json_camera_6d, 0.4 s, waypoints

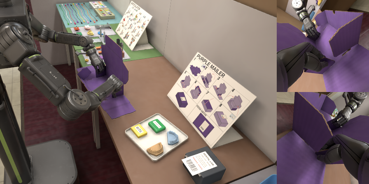R -135 17 1292, 21 63 75, -44 -62 65, 4, tips 13 30 105, 18 48 105, 4 46 105, -11 49 102, -23 48 92. L -251 -123 1434, 16 77 62, -54 -46 71, 0, tips 14 -33 103, 18 -43 106, 3 -44 105, -10 -45 101, -24 -46 92. Base. Camera 807, 6 -80 -59
{"right": {"position": [-0.135, 0.017, 1.292], "rotation": [-0.872, 0.466, -0.148, -0.442, -0.621, 0.647], "gripper": 0.004, "thumb": [0.013, 0.030, 0.105], "index": [0.018, 0.048, 0.105], "middle": [0.004, 0.046, 0.105], "ring": [-0.011, 0.049, 0.102], "little": [-0.023, 0.048, 0.092]}, "left": {"position": [-0.251, -0.123, 1.434], "rotation": [-0.826, 0.446, -0.346, -0.542, -0.457, 0.706], "gripper": 0.000, "thumb": [0.014, -0.033, 0.103], "index": [0.018, -0.043, 0.106], "middle": [0.003, -0.044, 0.105], "ring": [-0.010, -0.045, 0.101], "little": [-0.024, -0.046, 0.092]}, "base": [0.000, 0.000, 0.000]}

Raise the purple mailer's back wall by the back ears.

{"right": {"position": [-0.136, 0.024, 1.297], "rotation": [-0.872, 0.466, -0.148, -0.442, -0.621, 0.647], "gripper": 0.000, "thumb": [0.013, 0.036, 0.103], "index": [0.018, 0.043, 0.104], "middle": [0.004, 0.042, 0.105], "ring": [-0.011, 0.040, 0.102], "little": [-0.023, 0.045, 0.091]}, "left": {"position": [-0.251, -0.122, 1.435], "rotation": [-0.825, 0.446, -0.346, -0.542, -0.457, 0.705], "gripper": 0.000, "thumb": [0.017, -0.061, 0.089], "index": [0.015, -0.023, 0.096], "middle": [0.004, -0.037, 0.101], "ring": [-0.010, -0.044, 0.101], "little": [-0.023, -0.045, 0.091]}, "base": [0.000, 0.000, 0.000]}
